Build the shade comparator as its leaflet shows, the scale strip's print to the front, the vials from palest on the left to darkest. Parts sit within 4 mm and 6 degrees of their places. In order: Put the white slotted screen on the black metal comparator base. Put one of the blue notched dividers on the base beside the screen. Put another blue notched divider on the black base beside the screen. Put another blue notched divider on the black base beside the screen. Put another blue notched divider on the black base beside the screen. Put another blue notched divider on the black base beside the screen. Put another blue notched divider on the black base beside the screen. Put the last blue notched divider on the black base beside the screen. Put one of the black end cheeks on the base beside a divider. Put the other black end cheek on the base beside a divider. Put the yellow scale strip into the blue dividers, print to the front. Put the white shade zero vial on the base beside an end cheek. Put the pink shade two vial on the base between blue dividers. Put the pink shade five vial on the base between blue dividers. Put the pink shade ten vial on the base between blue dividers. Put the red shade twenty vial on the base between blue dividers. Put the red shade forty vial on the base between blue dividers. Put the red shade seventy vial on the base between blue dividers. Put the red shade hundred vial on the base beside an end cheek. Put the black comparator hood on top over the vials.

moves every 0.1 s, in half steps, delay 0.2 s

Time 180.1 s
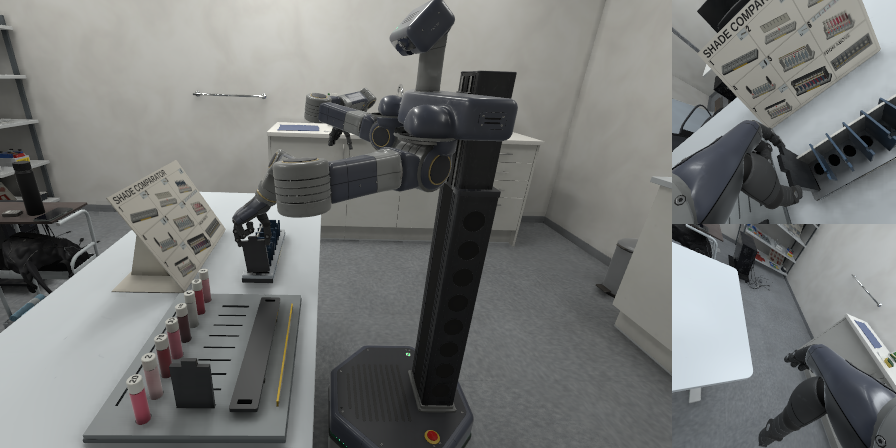C522 R511568660500600500422500563096t515488623i521606624m504606625r487607622l472604602e489523587 L451603472510599504599490502039t515490625i515417626m506455563r490457556l478458551e492539394

hold
L502502500
L500504500
L498504498
L500502498500500504500
L508502498500500508500
L514502498500500512500
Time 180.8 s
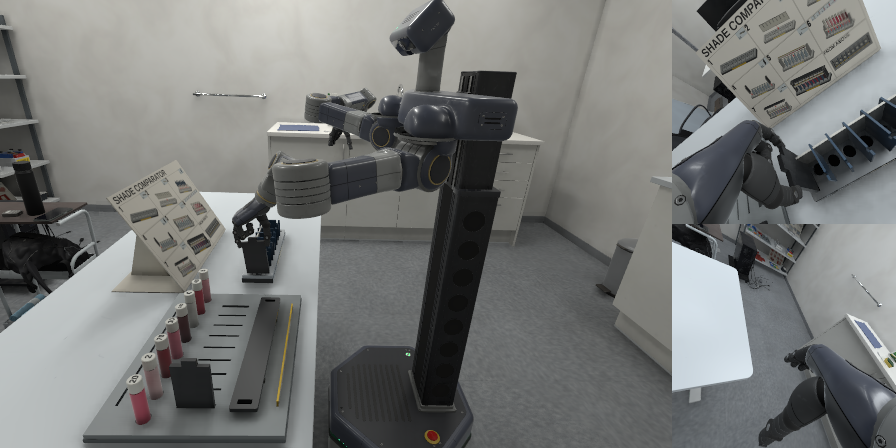C522 R511568660500600500422500563096t515488623i521606624m504606625r487607622l472604602e489523587 L451604472509599504600491502039t515490625i515417626m506455563r490457556l478458551e492540394

L514502498498500514500
L512502500498500510500
L508504502496500504500
L504506502496500502500
L502504500
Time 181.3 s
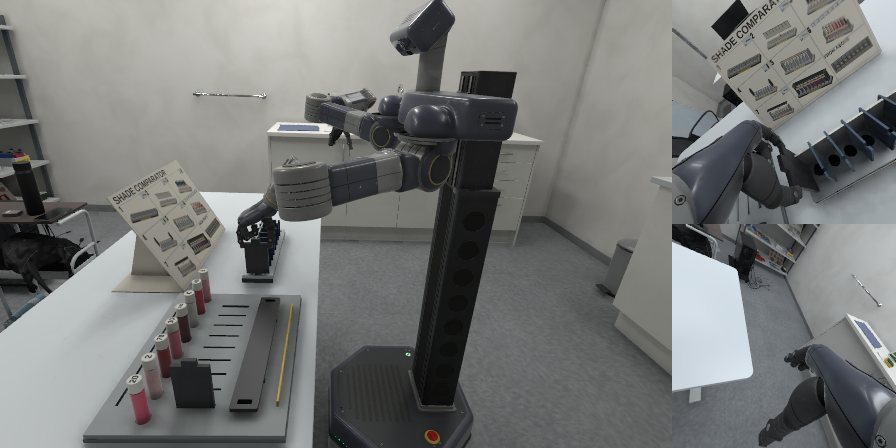C522 R511568660500600500422500563096t515488623i521606624m504606625r487607622l472604602e489523587 L453605472500600502600500502039t515490625i515417626m506455563r490457556l478458551e492541395

L502502500498500500500e496496504
Le496494504
L502500498
hold
hold
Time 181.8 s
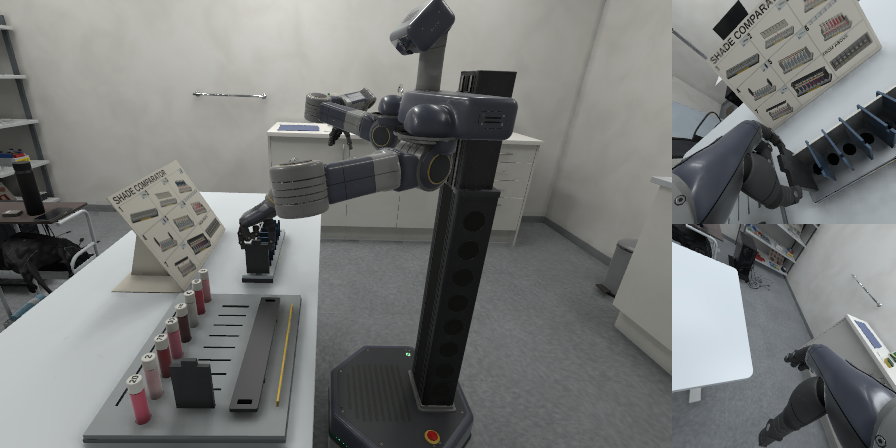C522 R511568660500600500422500563096t515488623i521606624m504606625r487607622l472604602e489523587 L453606473500600500600500502039t515490625i515417626m506455563r490457556l478458551e491541396

Lt501490499i501510499
Lt500499500i500501500
Lt500501500i500499500
Lt500502500i500497500
Lt500503500i500497500
Lt500507500i500493500m500501502r500501502l500501501
Lm500501506r500501504l500502504
Lm500502507r500502507l501503504
Lm500501507r500501506l501501505
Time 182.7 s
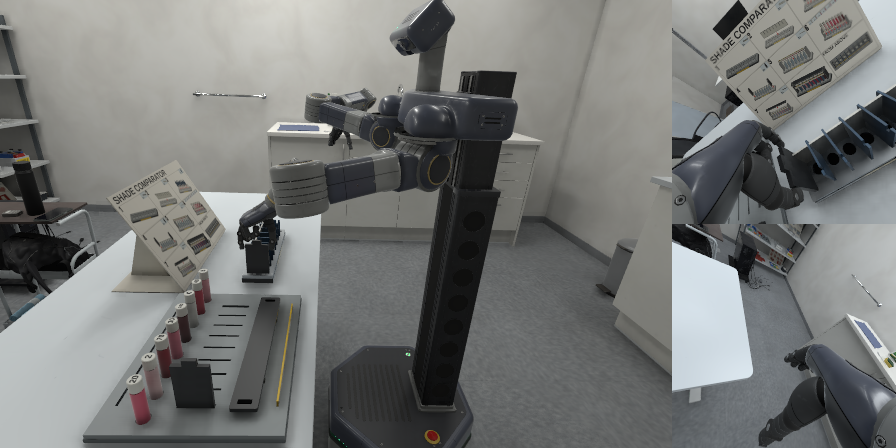C522 R511568660500600500422500563096t515488623i521606624m504606625r487607622l472604602e489523587 L453606473500600500600500502048t515496625i515410626m506456564r490458557l478459551e491541396

Lm500500505
L502492498m500499504r500500502l500500503
L502478498r500500502
L502462498r500500502l500500502
Re498500498 L502452494r500500502e504470494
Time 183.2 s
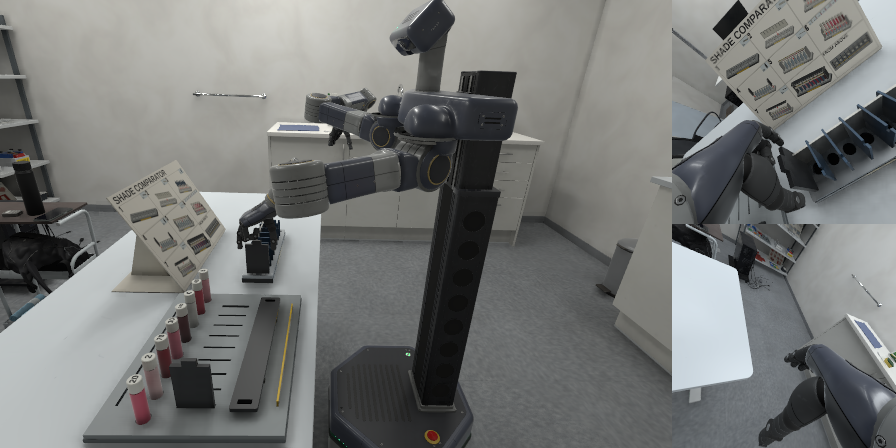C522 R511568660500600500422500563096t515488623i521606624m504606625r487607622l472604602e489523587 L453605473500600500600500502052t515499625i515408626m506457573r490460564l478461558e491540396

L502454482e512468484
L501466460e529476465
L498476438
L496482416
L497488402e580494428
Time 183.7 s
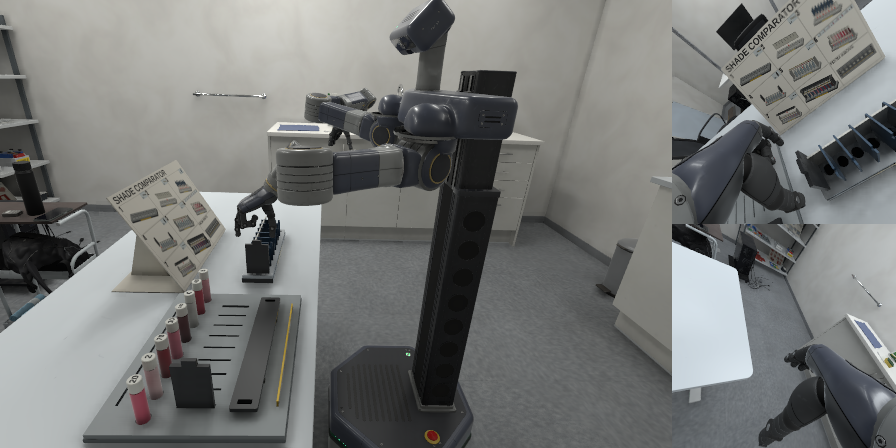C522 R511568660500600500422500563096t515488623i521606624m504606625r487607622l472604602e489523587 L453594467500600500600500502052t515499625i515408626m506456574r490460566l478460559e498533388

L497492396e588490434
L497496394e594496441
L497498394e595498449
L495498394e589498462
L495502394e581502472
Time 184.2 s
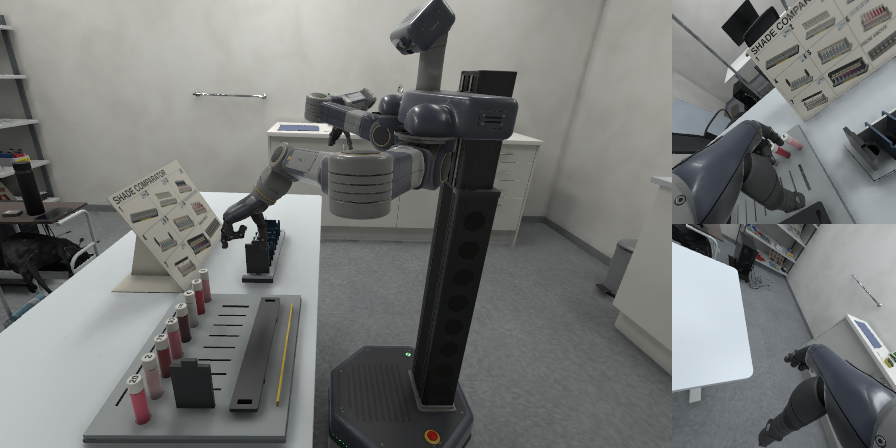C522 R511568659500600500422500563096t515488623i521606624m504606625r487607622l472604602e489523587 L452592439500600500600500502052t515499625i515408626m506456574r490460566l478460559e523532371

L495502394e577502478
L497504392e568500486
L497504394
L495504394500500500500
L495506394
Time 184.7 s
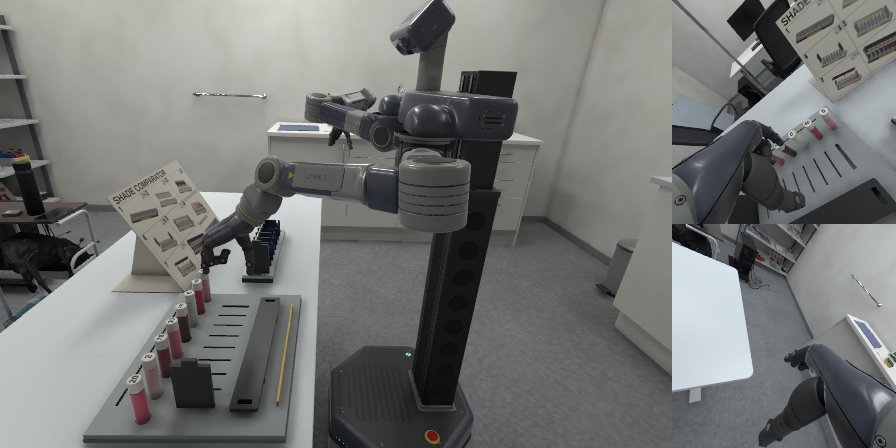C522 R511568659500600500422500563096t515488623i521606624m504606625r487607622l472604602e489523587 L450593409500600500600500502052t515499625i515408626m506456574r490460566l478460559e544532366

L495508394e532516497
Re500496500 L497510396e522514499
L497514400e514522498
L496516408e504530500
L498516422e502522500
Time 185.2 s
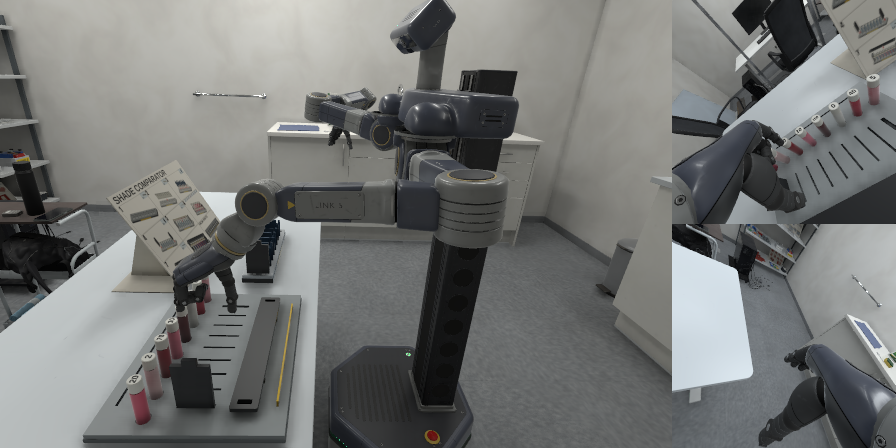C522 R511568659500600500422500563096t515488623i521606624m504606625r487607622l472604602e489522587 L449595380500600500600500502052t515499625i515408626m506456574r490460566l478460559e552538365

L500518444e496518502
Re498498498 L501518466
L500514484
L500508494
hold
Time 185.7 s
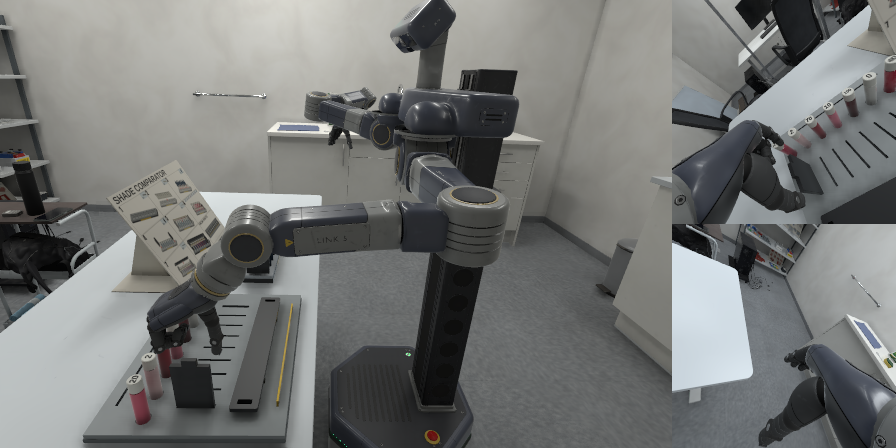C522 R511568659500600500422500563096t515488623i521606624m504606625r487607622l472604602e489523587 L448601364500600501600500502052t515499625i515408626m506456574r490460566l478460559e552544365

hold
hold
hold
L502498502
hold
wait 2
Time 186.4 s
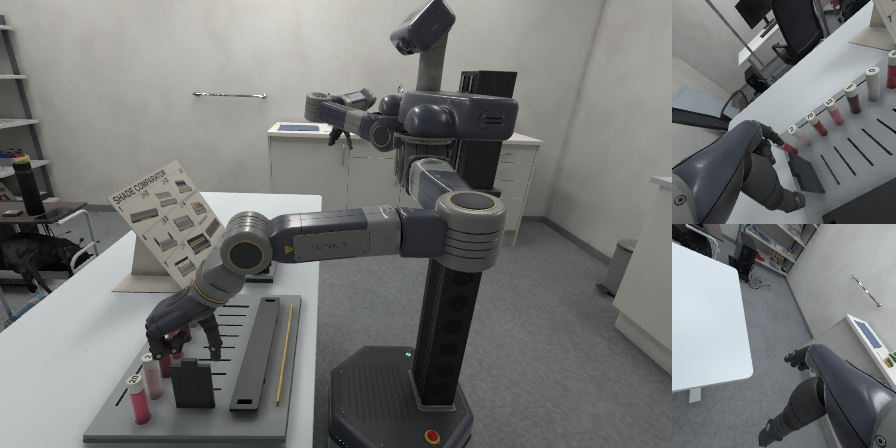C522 R511568659500600500422500563096t515488623i521606624m504606625r487607622l472604602e489522587 L448601364500600500600500502052t515499625i515408626m506456574r490460566l478460559e552544365

L502516502
L504532502e496508500
L502536500e498514502
L502526498500498500500e496514502
L502514500
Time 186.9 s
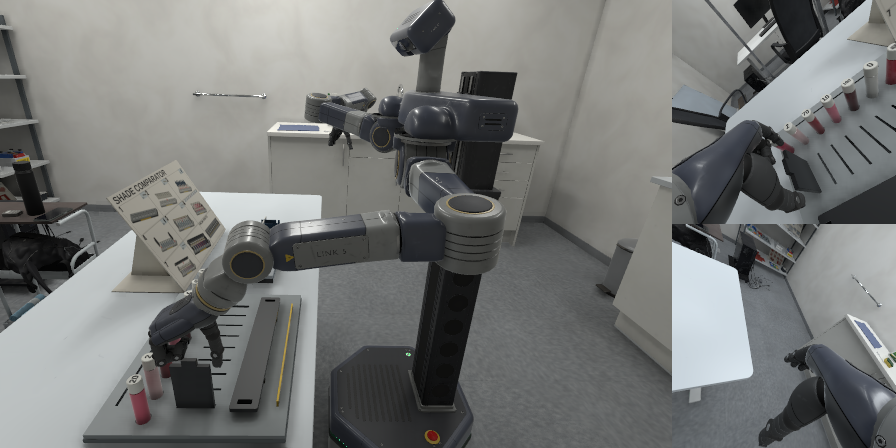C522 R511568659500600500422500563096t515488623i521606624m504606625r487607622l472604602e489522587 L448606364500600500600500502052t515499625i515408626m506456574r490460566l478460559e552546365

hold
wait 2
Lt500493500i500507500
Lt500489500i500510500
Lt500490500i500510500
Lt500501500i500499500
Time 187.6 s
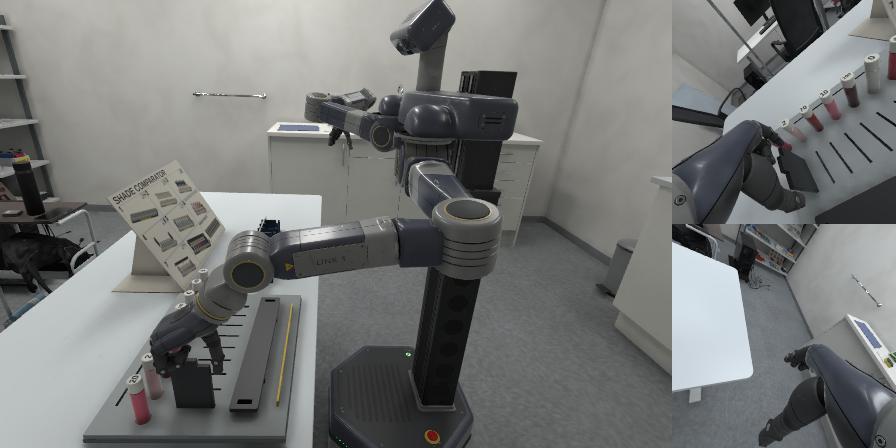C522 R511568659500600500422500563096t515488623i521606624m504606625r487607622l472604602e489522587 L448608364500600500600500503046t515495625i515412626m506456574r490460566l478460559e551547365

Lt500495500i500505500m500500499r500500498l501500499
Lt501487499i501513499m500500497r500500497l501500497
Lt501483499i502516499
Lm500500497r500500497
L502496500t500480498i501519498m500500497r500500497l500500498
L502484500m500500497l500500498
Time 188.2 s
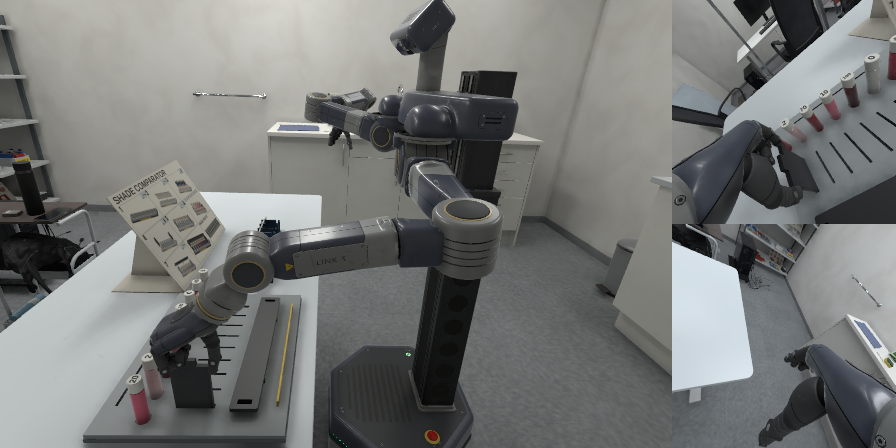C522 R511568659500600500422500563096t515488623i521606624m504606625r487607622l472604602e489522587 L448608364500600500600500503039t515490625i516417626m506456571r490460563l479460556e551547365

L502466502t501481498m500500497r500500497l500499498
L502448510
L501434522m500500497r500499497l500499498e498462498
Re498502498 L503428546e498450498
L502432568500500498500m500500497r500499498l500499498e492448500
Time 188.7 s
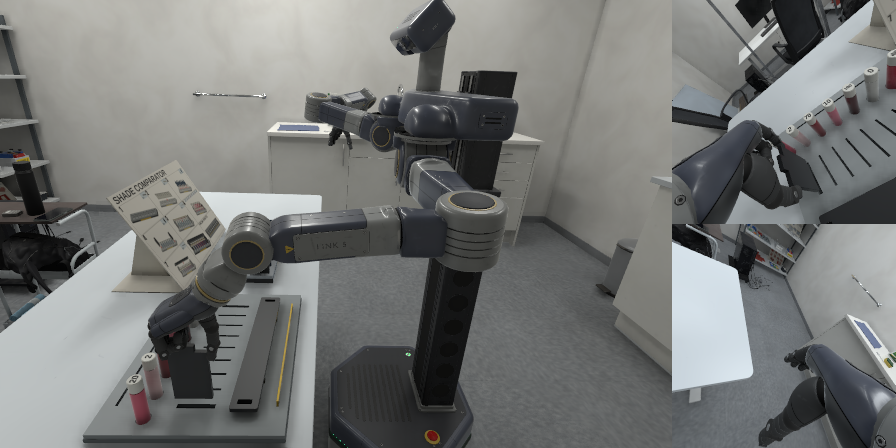C522 R511568659500600500422500563096t515488623i521606624m504606625r487607622l472604602e489522587 L448598366500600500600500503038t515490625i515417626m506456567r490460559l479459554e552541365

L504442586e490452502
L503450596e484452504
L503462600500500498500m500499499r499499499l500500499e476456505
L503470602e464458509
L503476604500502498500e456464511
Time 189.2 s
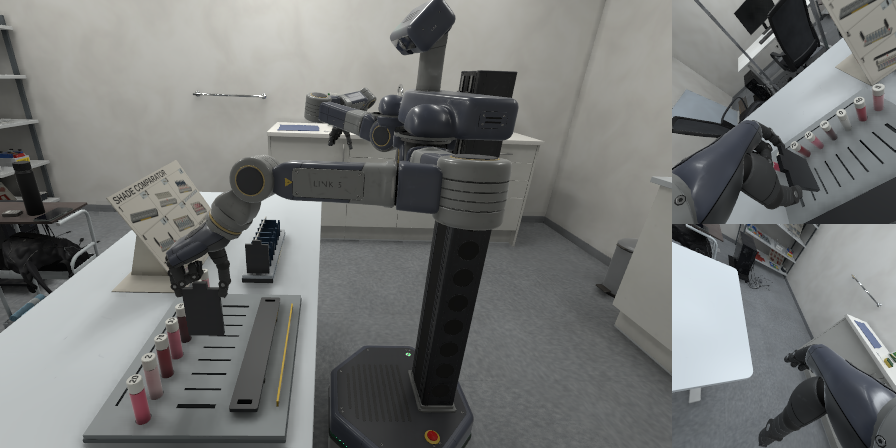C522 R511568659500600500422500563096t515488623i521606624m504606625r487607622l472604602e489523587 L448583390501600500600499503038t515490625i515417626m506456564r490459557l478458551e549527366

L503478606e450486509
L503482606500500498500e438500510
L503484606e428510514
L503486606500500498500e419516520
L503488606e409524530
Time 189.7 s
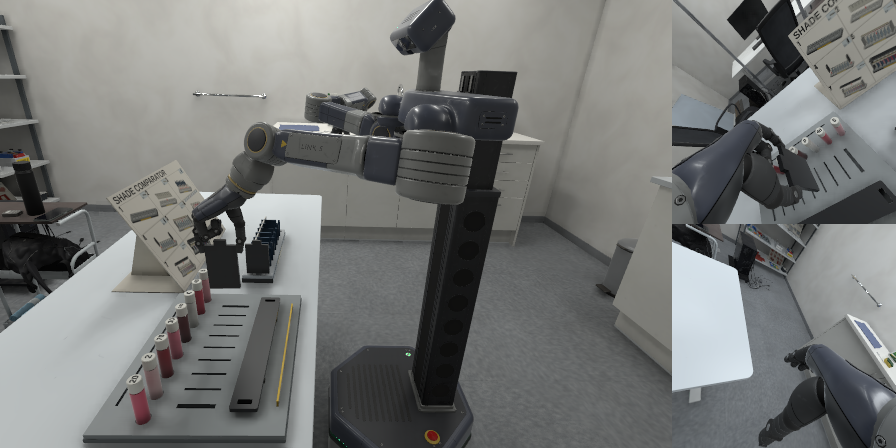C522 R511568659500600500422500563096t515488623i521606624m504606625r487607622l472604602e489522587 L448577419503600499600497502039t515490625i515417626m506455563r490458556l478458551e534524369

L503490606500500498500e407510540
L503492606500500498500e405508549
L503494606e404514559
L503494608500500498500
L503496606
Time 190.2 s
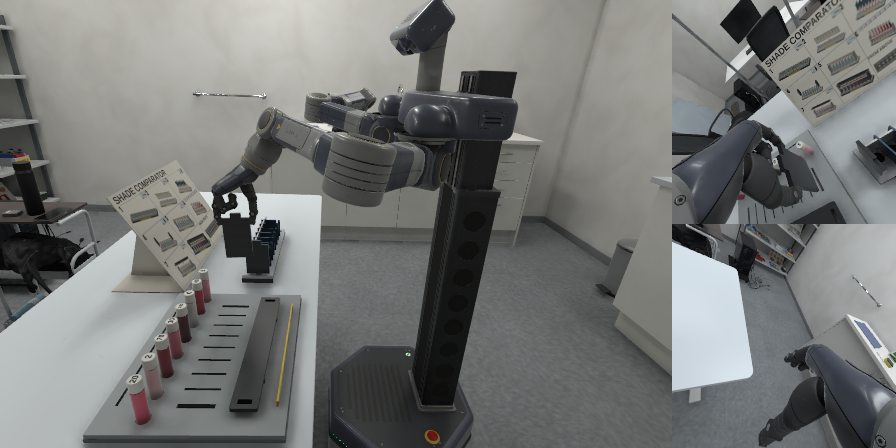C522 R511568660500600500422500563096t515488623i521606624m504606625r487607622l472604602e489522587 L449575449505600499600496503039t515490625i515417626m506455563r490458556l478458551e508528380

L503496606
L505496606500500498500e432484590
L505498606e439482598
L503500604e447492603
L503502604500500498500e455500603
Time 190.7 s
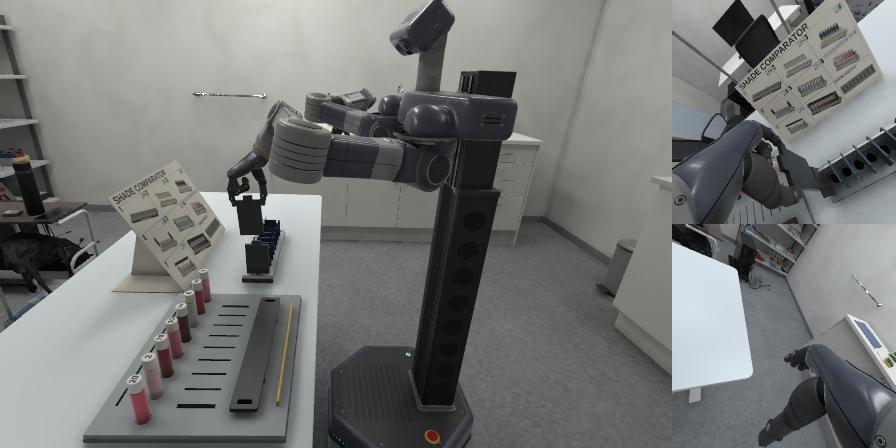C522 R511568660500600500422500563096t515488623i521606624m504606625r487607622l472604602e489522587 L449574480507600498600493503039t515490625i515417626m506455563r490458556l478458551e488524404

L503502604e465498605
L505502606500502500500e473500607
L505504606500502500500e481506608
L503508604500500498500e489510608
L503510602e499508608
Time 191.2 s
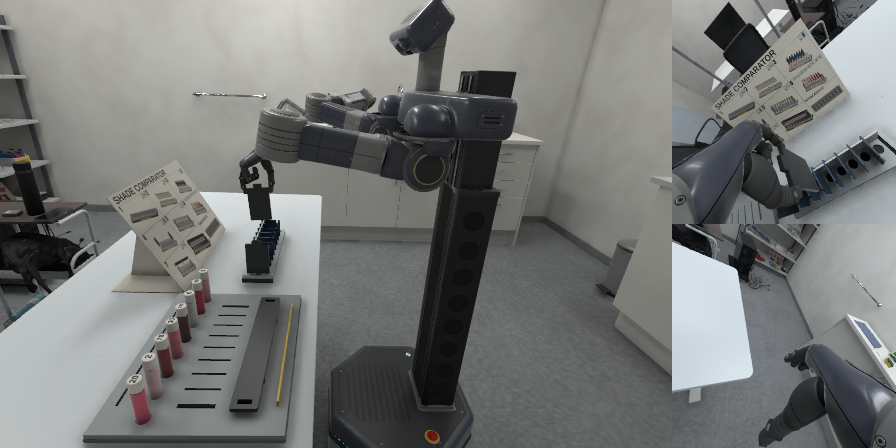C522 R511568660500600500422500563096t515488623i521606624m504606625r487607622l472604602e489522587 L449575510508600497600492502039t515490625i515417626m506455563r490458556l478458551e478524433

L503512602e507512606
L503516600500500500500e515518604
L503522596e523516601
L504528580
L502530560
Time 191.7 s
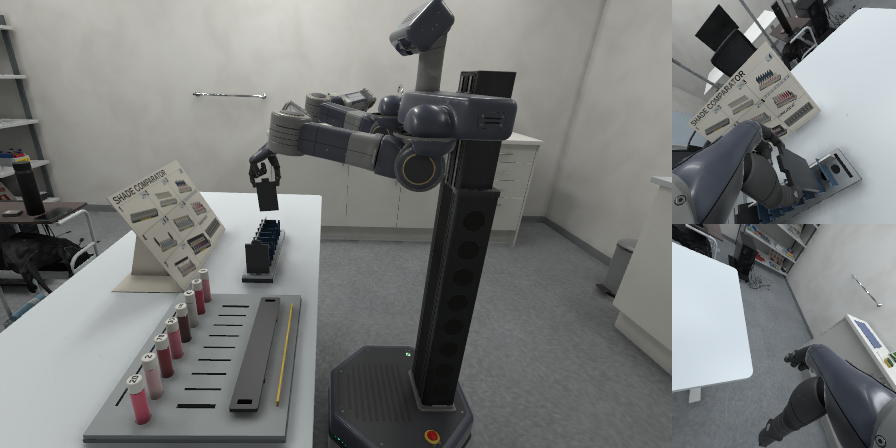C522 R511568660500600500422500563096t515488623i521606624m504606625r487607622l472604602e489523587 L449580539510599496599490503039t515490625i515417626m506455563r490458556l478458551e481528463

L501528534502500500500
L502522514
L502514502
hold
hold
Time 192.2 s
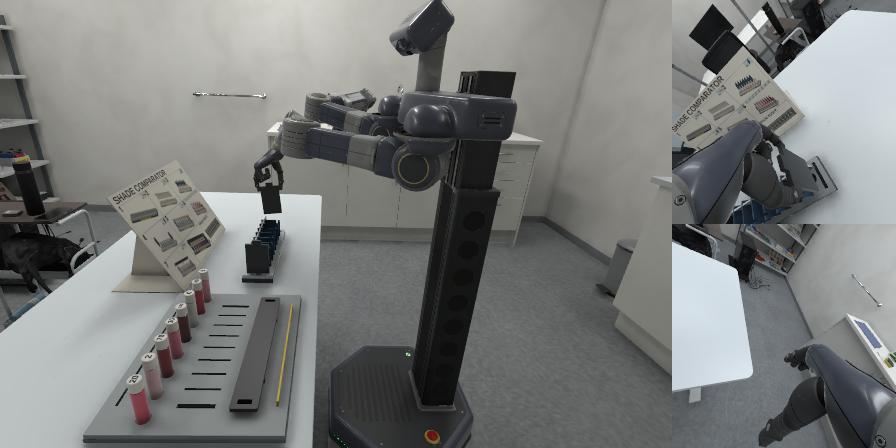C522 R511568660500600500422500563096t515488623i521606624m504606625r487607622l472604602e489522587 L449588549510599496599490503039t515490625i515417626m506455563r490458556l478458551e484532472

hold
hold
hold
L502496496
hold
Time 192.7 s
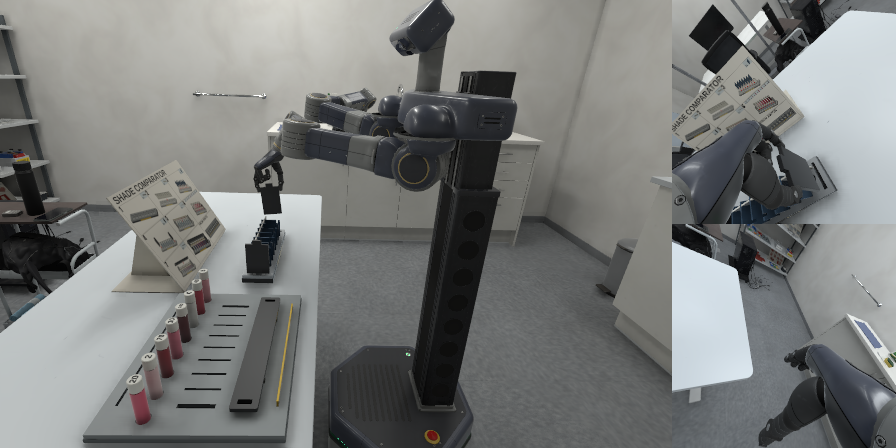C522 R511568660500600500422500563096t515488623i521606624m504606625r487607622l472604602e489522587 L449588549510599497599490503039t515490625i515417626m506455563r490458556l478458551e484532472

L502498496
hold
hold
L504502498
L504504496500502500500
L504508496
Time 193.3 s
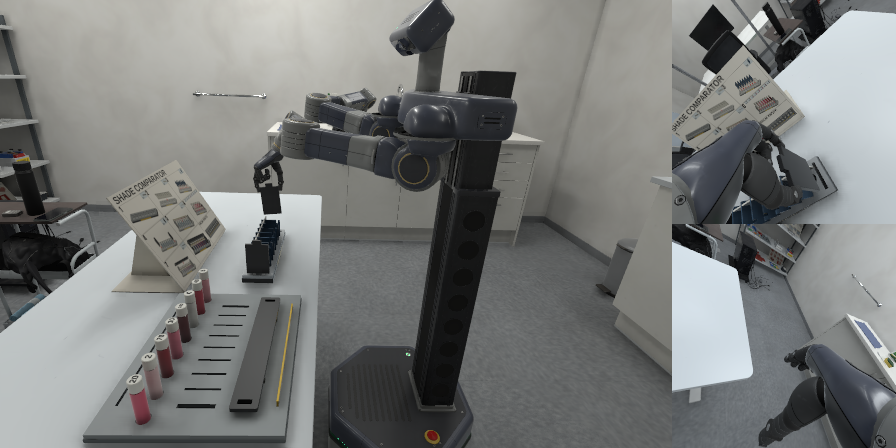C522 R511568660500600500422500563096t515488623i521606624m504606625r487607622l472604602e489522587 L449587548510599497599490503039t515490625i515417626m506455563r490458556l478458551e484533472

L502510496
L502516498
L502520498
L502522498
L502524496
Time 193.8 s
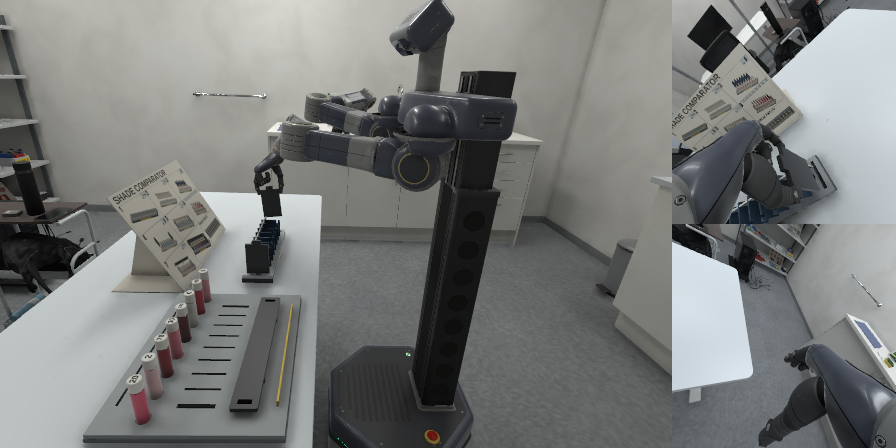C522 R511568660500600500422500563096t515488623i521606624m504606625r487607622l472604602e489522587 L450591548510599496599490502039t515490625i515417626m506455563r490458556l478458551e484535472

L502524494
L502524494e500510502
L502522496e500506504
L502518498
L502516498
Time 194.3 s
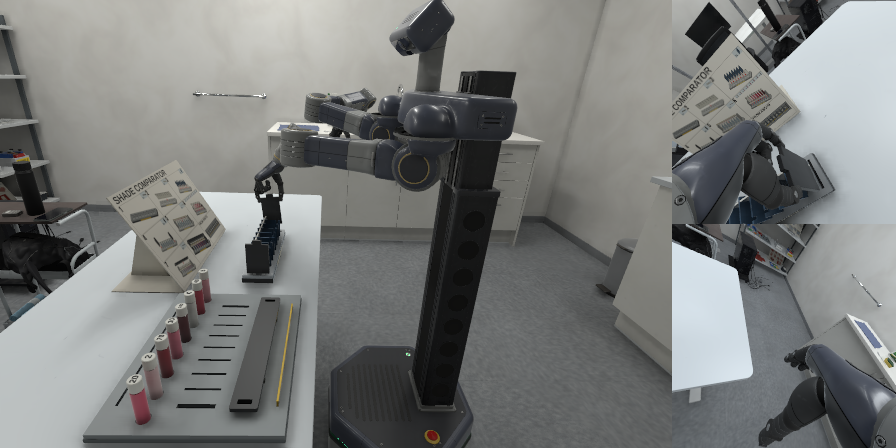C522 R511568660500600500422500563096t515488623i521606624m504606625r487607622l472604602e489522587 L450598547510599496599490502039t515490625i515417626m506455563r490458556l478458551e483538471

L502514498
L502510498
L502506498
L502504498
hold
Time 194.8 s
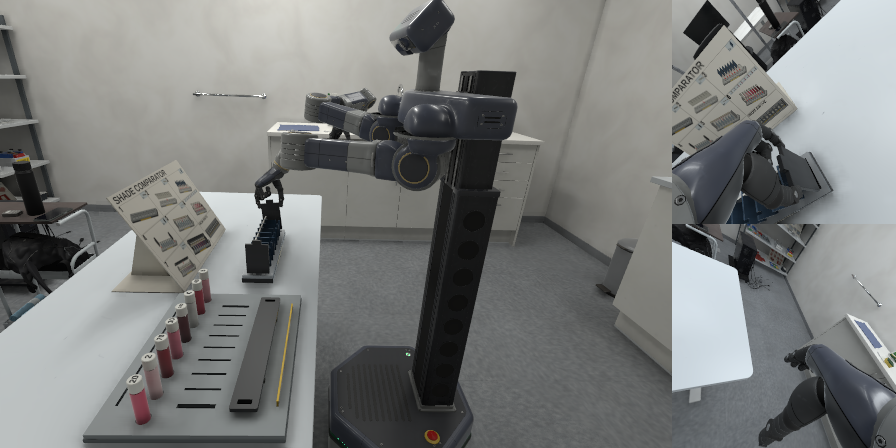C522 R511568660500600500422500563096t515488623i521606624m504606625r487607622l472604602e489522587 L449603547510599496599490502039t515490625i515417626m506455563r490458556l478458551e484540471

hold
hold
L502498496
L502500496
L500502498
L498502498
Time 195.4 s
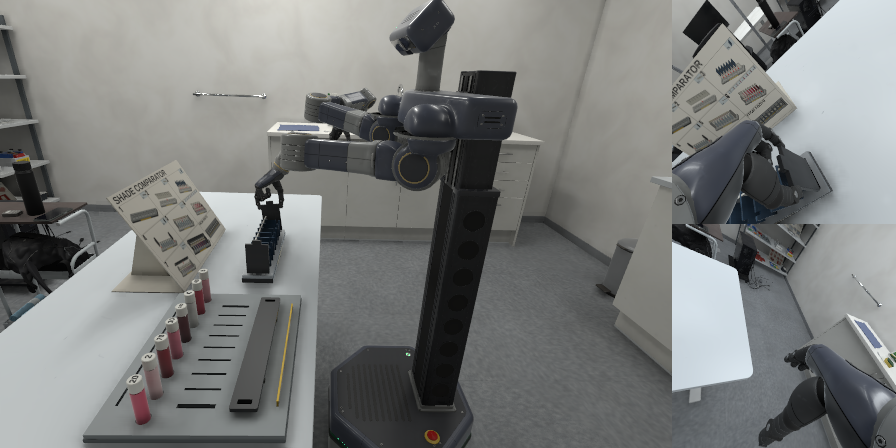C522 R511568660500600500422500563096t515488623i521606624m504606625r487607622l472604602e489522587 L449603547510599497599490502039t515490625i515417626m506455563r490458556l478458551e483540471

L500502498500500504500
L508502498500500508500
L514502496500500512500
L514502496502500512500
L512502496504500510500
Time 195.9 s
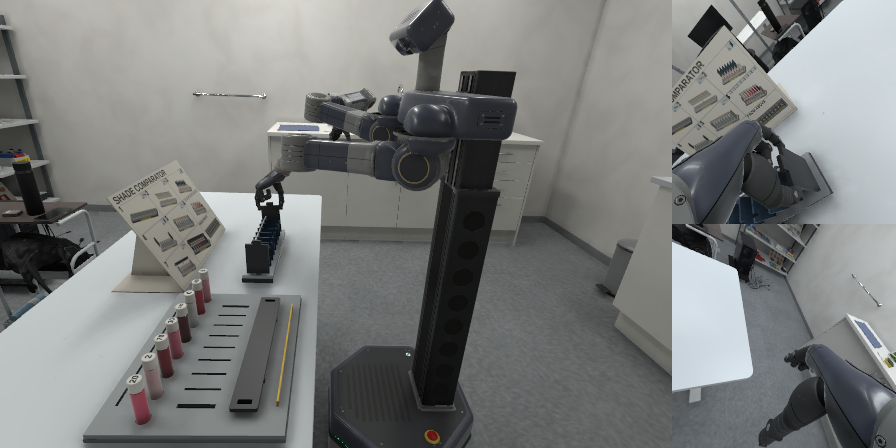C522 R511568660500600500422500563096t515488623i521606624m504606625r487607622l472604602e489522587 L450605547505600496600495502039t515490625i515417626m506455563r490458556l478458551e483541471

L508502494504500506500
L504504494504500502500
L502504496
L502502496
hold
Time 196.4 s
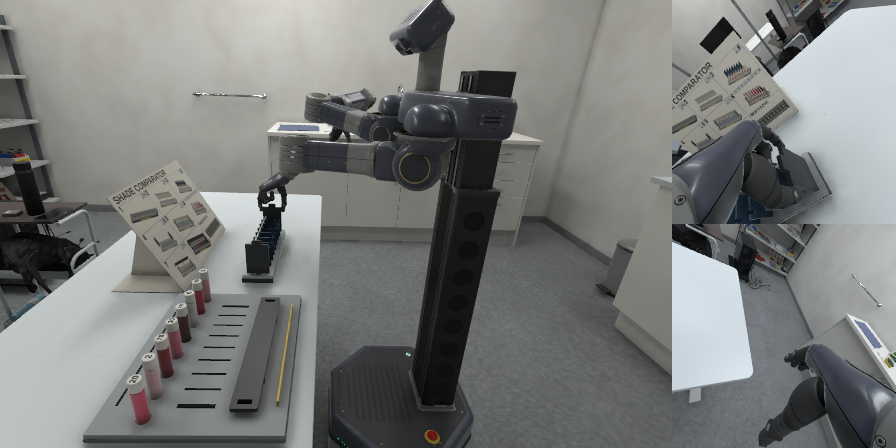C522 R511568660500600500422500563096t515488623i521606624m504606625r487607622l472604602e489522587 L451606547500600499600500502039t515490625i515417626m506455563r490458556l478458551e483541469

L502500498
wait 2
Lt500490499i501511499
Lt500499500i500501500
Lt500501500i500499500
Lt500502500i500497500
Lt500503500i500497500
Lt500507500i500493500m500501502r500501502l500501501
Lm500501506r500500504l500501504
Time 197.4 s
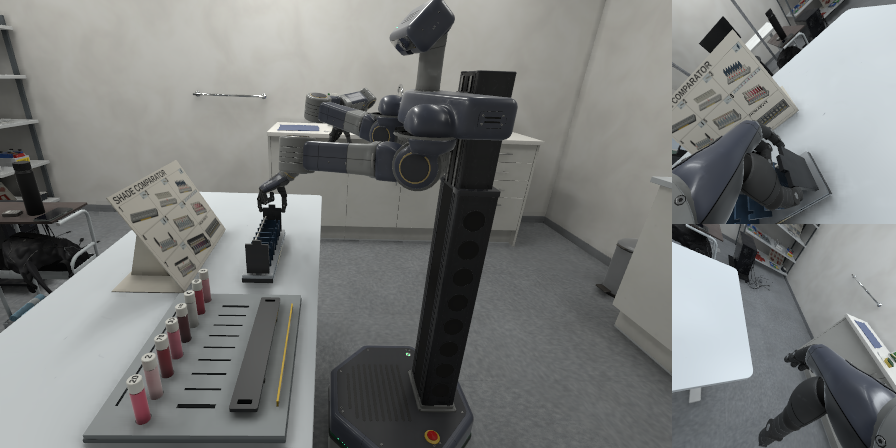C522 R511568660500600500422500563096t515488623i521606624m504606625r487607622l472604602e489522587 L451606547500600499600500502043t515493625i515413626m506455563r490458556l478458551e483541469

Lm500502507r500501503l500501503
Lm500501507r500501506l501501505
Lm500500505l501500503
Lr500500504l500499503
Lm500499502r500500502l500500502
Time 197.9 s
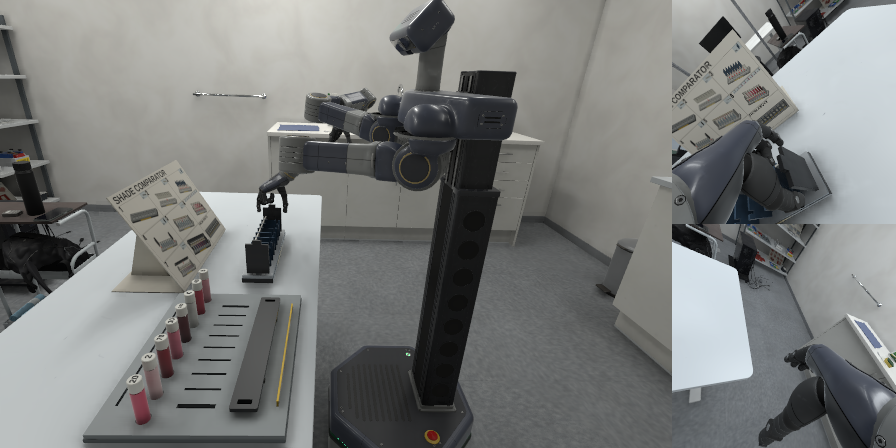C522 R511568660500600500422500563096t515488623i521606624m504606625r487607622l472604602e489522587 L451606547500600499600500502051t515499625i515408626m506457572r490460563l478460557e483541469

L502492498r500500502
L502482498
L502468496e498478498
L502456496l501501501
L502454498
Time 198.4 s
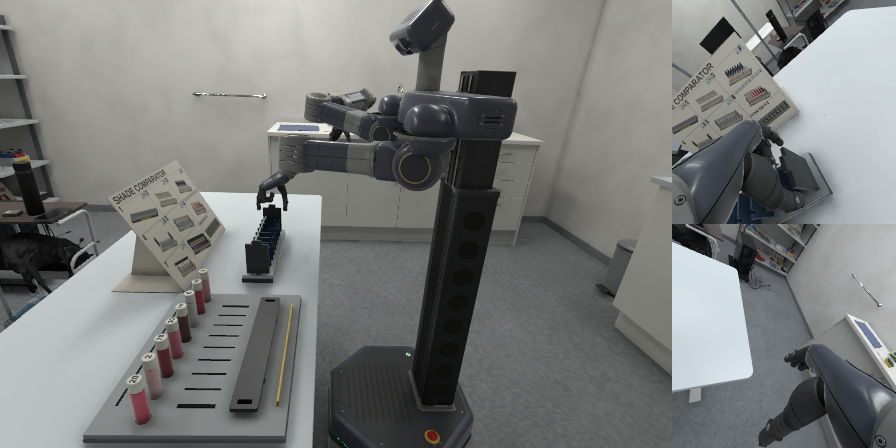C522 R511568660500600500422500563096t515488623i521606624m504606625r487607622l472604602e489523587 L451603547500600499600500502052t515499625i515408626m506456574r490460566l478460559e482539469

L502460498
L502472498
L502486498
hold
L502498498
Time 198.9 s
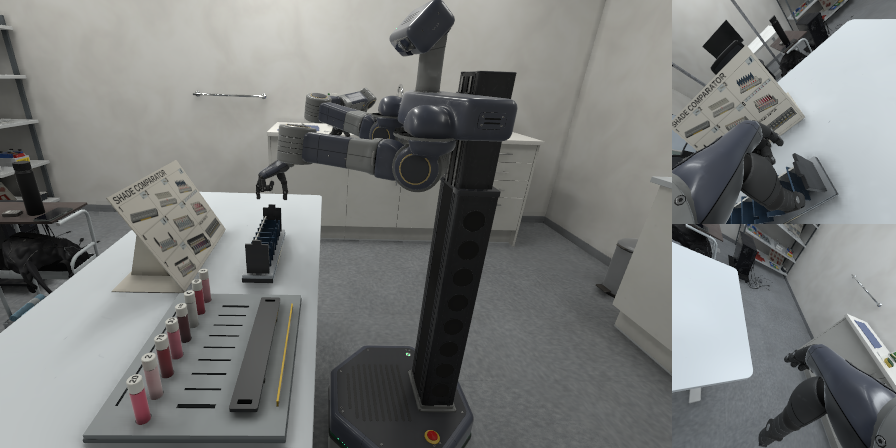C522 R511568660500600500422500563096t515488623i521606624m504606625r487607622l472604602e489523587 L451594546500600499600500502052t515499625i515408626m506456574r490460566l479461559e482535468

hold
Li501499500m500500501
Lt500503500i502496500m499500510
Lt500508500i505491500m498489532
Lt500511499i506491500m499460547
Lt500510498i507492498m500447538
Lm502455517
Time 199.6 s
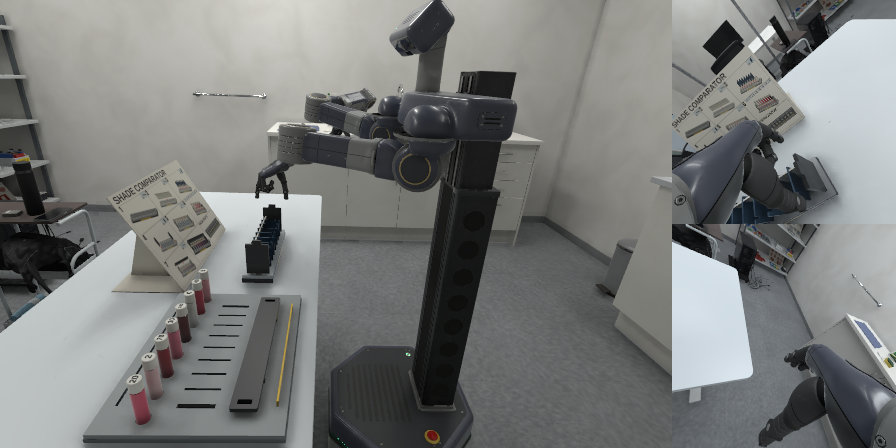C522 R511568660500600500422500563096t515488623i521606624m504606625r487607622l472604602e489523587 L451594547500600499600500502070t515507625i520398625m505445608r490460566l479461559e482535468

Lm502472502
hold
Lm500493500
hold
hold
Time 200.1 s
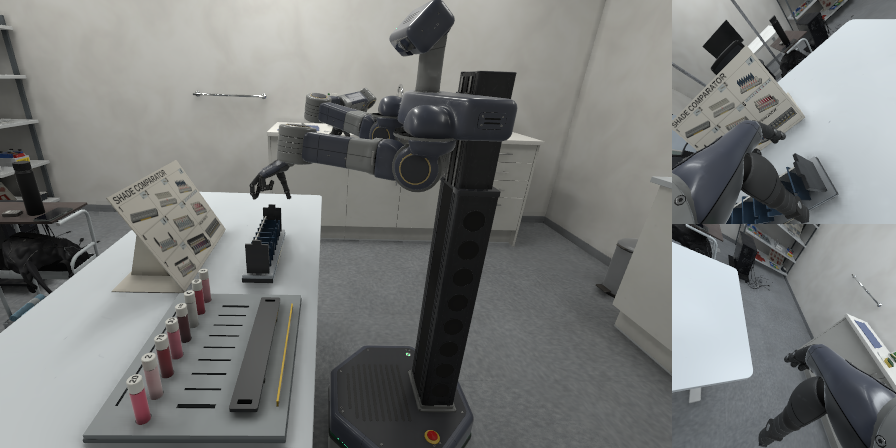C522 R511568660500600500422500563096t515488623i521606624m504606625r487607622l472604602e489523587 L451594546500600499600500502096t515513623i524398626m506394625r490460566l479461559e482535468

L507492478t500487502i500506500m500510500
L511484458t500483502i500509500m500512500
L514476436m500511500e482480441
L518474420t500490500i500509499m500512500e482474427
L521478407500500502500t500491500i500510500m500512500e484480414
L523482397t500490500i500511500m500512500e490480408
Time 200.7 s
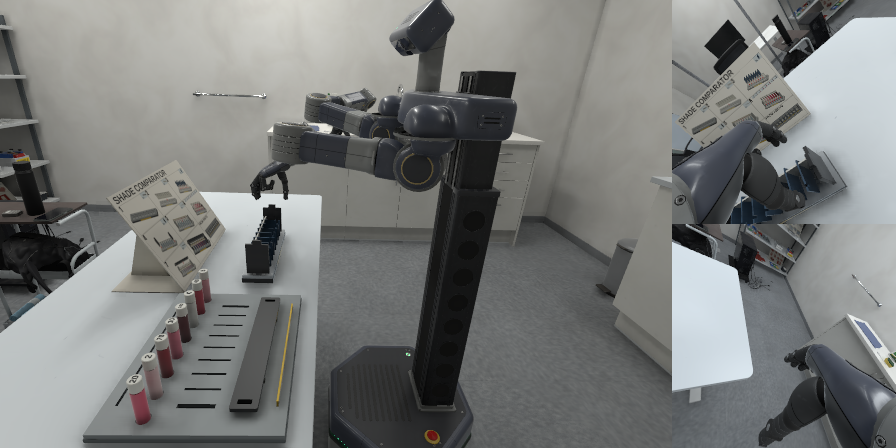C522 R511568660500600500422500563096t515488623i521606624m504606625r487607622l472604602e489522587 L454590536500600499600500502074t515496625i524408626m506406625r490460566l479461559e479531455

L523488393t500490500i500512500m500512500e497482404
L523496391500500502500t500491500i500511500m500512500e503490400
L523504391t500492500i500512500m500512500e511496402
L523510393t500490500i500513500m500512500e519496400
L523514393500500500500t500489500i500513500m500513500e527502401
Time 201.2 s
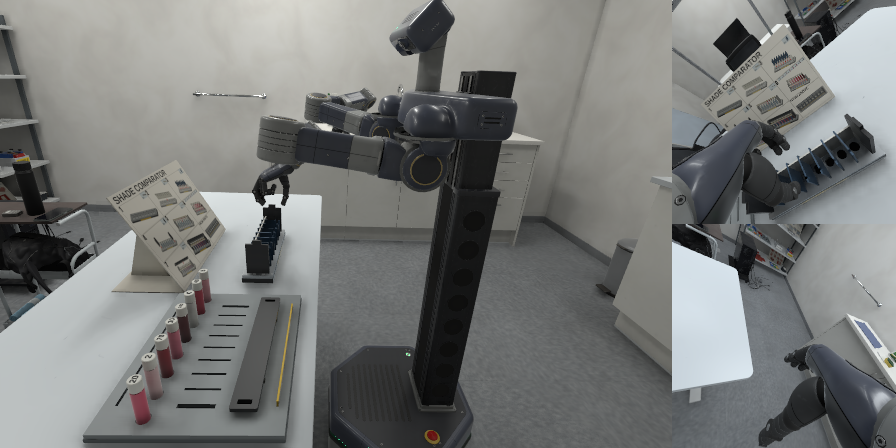C522 R511568660500600500422500563096t515488623i521606624m504606625r487607622l472604602e489522587 L460587507497600500600503502041t515482625i524426626m506426626r490460566l479461559e479527427

L523518393t500488500i500507500m500506500e537500399
L523522395498498502500t500494499i500505499m500505499
L523524395t500497499m500501499
L523526395500500502500t501495498i500504499m500504499r500500499e569504396
L523528397t500498500i500501500m500501500r501500500e581500400
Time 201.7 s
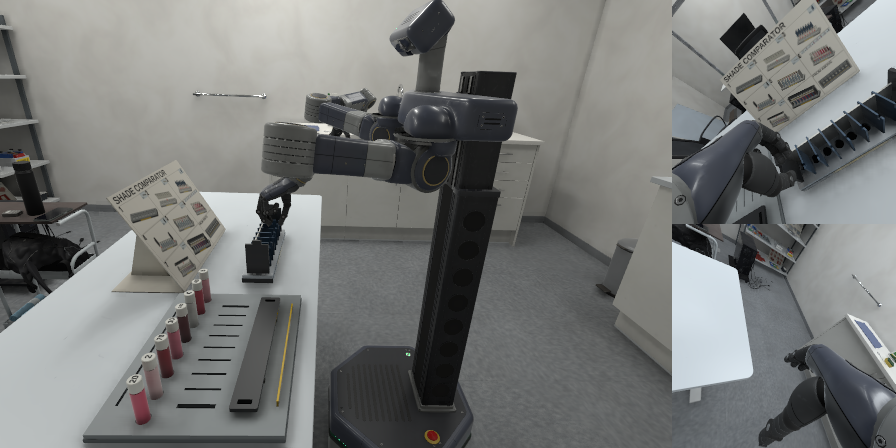C522 R511568660500600500422500563096t515488623i521606624m504606625r487607622l472604602e489523587 L466592478496600500600504503013t515468625i524440625m506439625r490460566l479461559e490528399

L523528397t500496499i500501500m500502500r500500499e595500405
L523530397500500502500t501490497i499504499m500504498r500500497l500500498e608500415
L523530395t500499500i500501500m500501500r499500500l500499500e624494423
L523528395t500503502i500498501m500498501r500500501l500500501e632488440
L523528397500500502500t499506502e635484454
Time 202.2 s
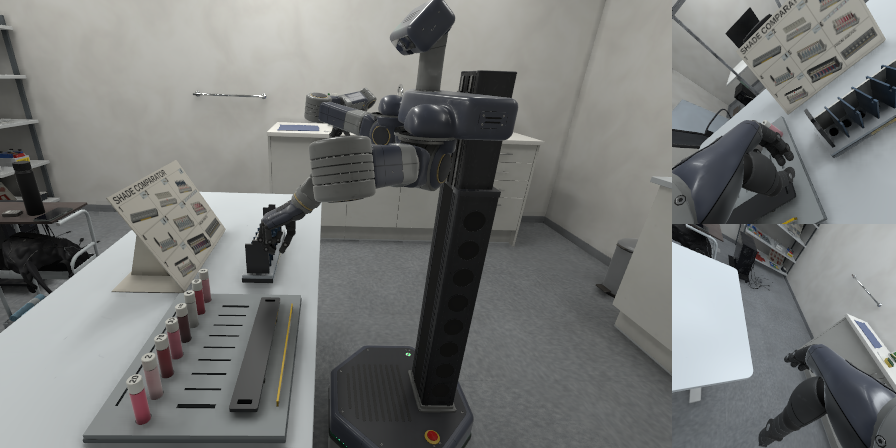C522 R511568660500600500422500563096t515488623i521606624m504606625r487607622l472604602e489523587 L472601449494600500600506502001t516460622i523444624m506443624r490460564l479461558e519527373

L523528397e635480470
L523528395500498502500e624478487
L523526395
L523528399500500502500
L521530405
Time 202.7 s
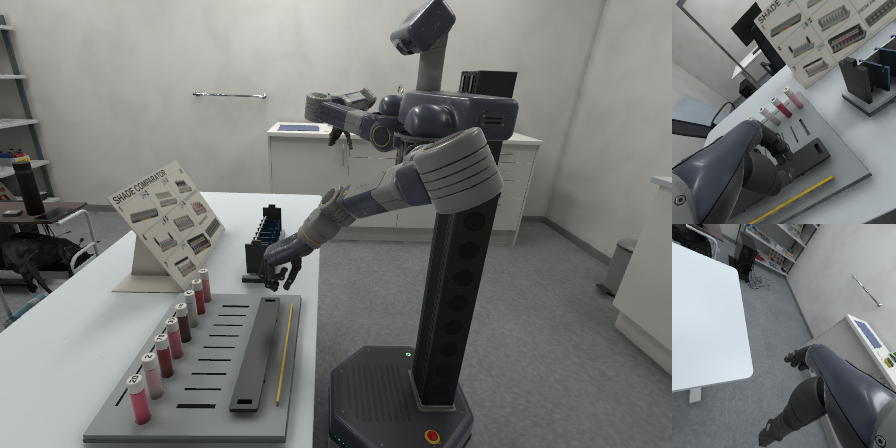C522 R511568659500600500422500563096t515488623i521606624m504606625r487607622l472604602e489522587 L478609420493600500600507503010t515466624i523441626m506440625r490460566l479461560e555522367

L518530418500500502500
L514528434
L509526458
L505524480
L502514492
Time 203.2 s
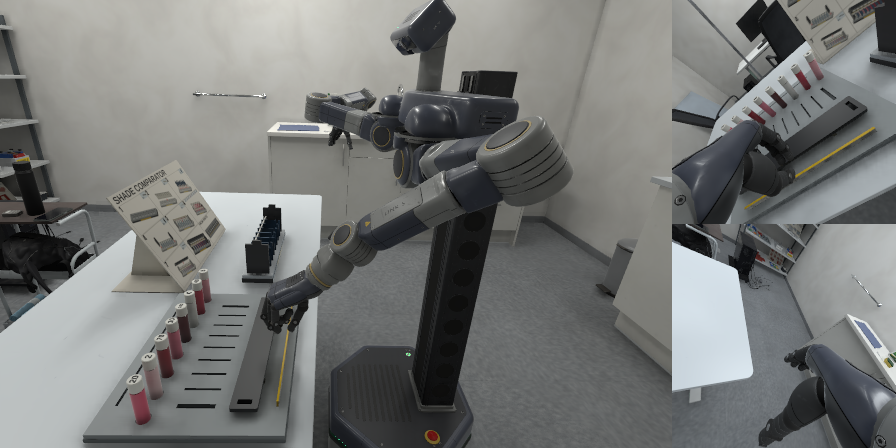C522 R511568659500600500422500563096t515488623i521606624m504606625r487607622l472604602e489522587 L483617398491600500600509502010t515466624i523441626m506440625r490460566l479461560e568521369

hold
hold
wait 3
L502500502
hold
hold
